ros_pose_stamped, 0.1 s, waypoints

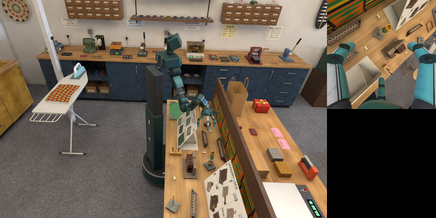R 127 -527 319, -15 -45 -88, -99 3 15, 135, tips 0 -76 153, 65 38 153, -65 38 153. Base. Camera -755 -1516 1411, 35 73 -59, 91 -42 3
pose: {position: {x: 0.1274, y: -0.5265, z: 0.3187}, orientation: {x: 0.686, y: -0.685, z: 0.111, w: 0.220}}
gripper: {position: 0.1345}
thumb: {thumb_x: 0.0000, thumb_y: -0.0758, thumb_z: 0.1528}
index: {index_x: 0.0654, index_y: 0.0377, index_z: 0.1529}
middle: {middle_x: -0.0653, middle_y: 0.0377, middle_z: 0.1529}
base: {forward: 0.0000, left: 0.0000, turn_left: 0.000}

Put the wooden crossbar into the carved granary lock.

pose: {position: {x: 0.1915, y: -0.5198, z: 0.3080}, orientation: {x: 0.788, y: -0.473, z: 0.177, w: 0.352}}
gripper: {position: 0.1087}
thumb: {thumb_x: 0.0000, thumb_y: -0.0653, thumb_z: 0.1528}
index: {index_x: 0.0516, index_y: 0.0300, index_z: 0.1529}
middle: {middle_x: -0.0516, middle_y: 0.0300, middle_z: 0.1529}
